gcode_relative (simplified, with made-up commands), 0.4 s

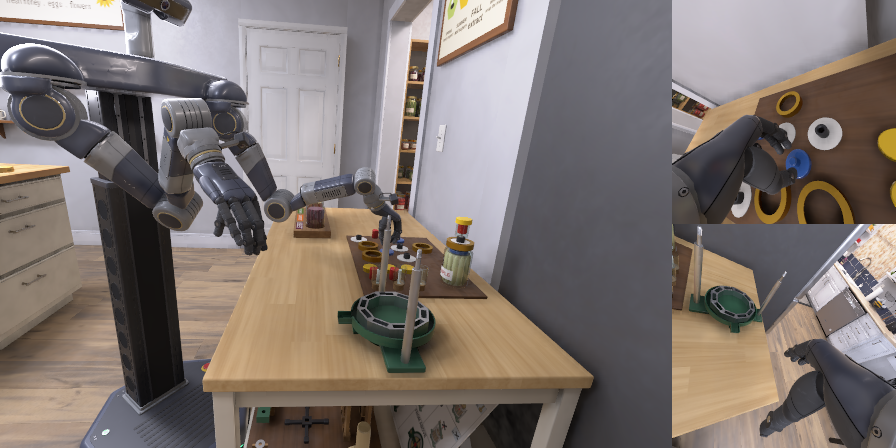R 475 -77 209, 0 0 -100, 100 0 0, 96, tips 15 -12 123, 21 106 124, 4 106 125, -13 107 122, -28 104 102. L 511 521 56, 0 0 -100, -34 -94 0, 28, tips 15 -25 124, 24 -69 125, 6 -68 125, -10 -40 66, -21 -39 60. Base. Camera 927 -436 406, -53 80 -28, 82 56 5

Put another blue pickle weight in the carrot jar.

T2 G91 G1 X0.0 Y-0.5 Z-1.3 A0.0 B0.0 C0.0 S23.5
T2 M100 (thumb) 0.0 -4.4 0.0
T2 M100 (index) 0.0 3.1 0.0
T2 M100 (middle) 0.0 4.4 -0.1
